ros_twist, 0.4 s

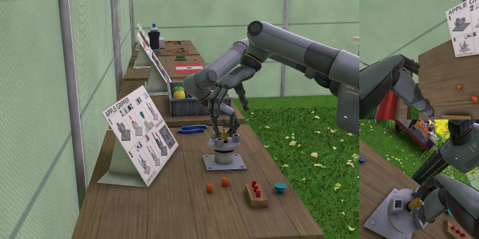R 474 -330 982, -2 1 -100, -94 34 2, 30, tips 17 23 124, 26 70 125, 6 69 124, -13 40 66. L 609 -54 1156, 0 0 -100, -100 0 0, 96, tips 17 13 122, 29 -106 123, 6 -107 125, -18 -107 121. Base. Camera 1219 1041 1510, -36 -88 -29, -92 39 -2

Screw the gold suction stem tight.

right_twist: {linear: {x: 0.000, y: 0.001, z: -0.001}, angular: {x: 0.00, y: 0.00, z: 1.67}}
right_gripper: {position: 0.027}
right_thumb: {thumb_x: 0.001, thumb_y: 0.008, thumb_z: 0.000}
right_index: {index_x: 0.001, index_y: -0.006, index_z: 0.000}
right_middle: {middle_x: 0.000, middle_y: -0.005, middle_z: 0.000}
right_ring: {ring_x: 0.000, ring_y: 0.000, ring_z: 0.000}
left_twist: {linear: {x: 0.000, y: 0.000, z: 0.000}, angular: {x: 0.00, y: 0.00, z: 0.00}}
left_gripper: {position: 0.096}
left_thumb: {thumb_x: 0.000, thumb_y: 0.000, thumb_z: 0.000}
left_index: {index_x: 0.000, index_y: 0.000, index_z: 0.000}
left_middle: {middle_x: 0.000, middle_y: 0.000, middle_z: 0.000}
left_ring: {ring_x: 0.000, ring_y: 0.000, ring_z: 0.000}
cmd_vel: {linear: {x: 0.000, y: 0.000}, angular: {z: 0.000}}
